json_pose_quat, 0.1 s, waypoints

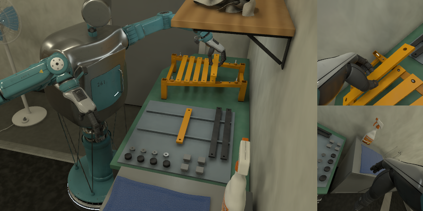R 401 -340 263, 0 0 -100, 98 -21 0, 96, tips 15 -12 123, 21 106 124, 4 106 125. L 493 481 188, 0 0 -100, -93 -38 0, 23, tips 15 -27 124, 24 -65 125, 7 -65 125. Base. Camera 1017 -815 852, -47 68 -57, 82 57 -1
{"right": {"position": [0.401, -0.340, 0.263], "rotation": [0.000, -0.777, -0.630, -0.001], "gripper": 0.096, "thumb": [0.015, -0.012, 0.123], "index": [0.021, 0.106, 0.124], "middle": [0.004, 0.106, 0.125]}, "left": {"position": [0.493, 0.481, 0.188], "rotation": [0.002, 0.830, -0.558, 0.002], "gripper": 0.023, "thumb": [0.015, -0.027, 0.124], "index": [0.024, -0.065, 0.125], "middle": [0.007, -0.065, 0.125]}, "base": [0.000, 0.000, 0.000]}

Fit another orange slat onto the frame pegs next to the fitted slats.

{"right": {"position": [0.401, -0.340, 0.264]}, "left": {"position": [0.502, 0.524, 0.187], "rotation": [-0.002, 0.817, -0.577, 0.001], "gripper": 0.009, "thumb": [0.017, -0.051, 0.117], "index": [0.022, -0.054, 0.122], "middle": [0.006, -0.053, 0.121]}}
